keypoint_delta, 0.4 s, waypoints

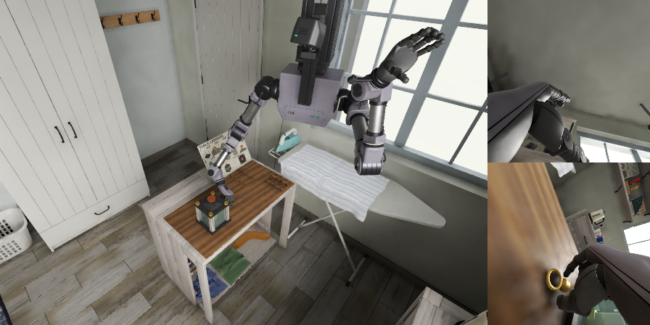R -111 1290 1227, -16 87 -48, 87 -11 -48, 20, tips 15 22 124, 23 71 126, 5 43 74, -11 40 67, -27 38 59. L 438 195 698, 6 -25 -97, -31 91 -26, 96, tips 15 12 123, 26 -105 124, 5 -106 125, -16 -106 122, -40 -102 103. Base. Camera 1322, 0 61 79, 100 0 0

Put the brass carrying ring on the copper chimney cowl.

R500500500506499497495501503t500505500i499494500m500500500r500501500l500500500 B500500500
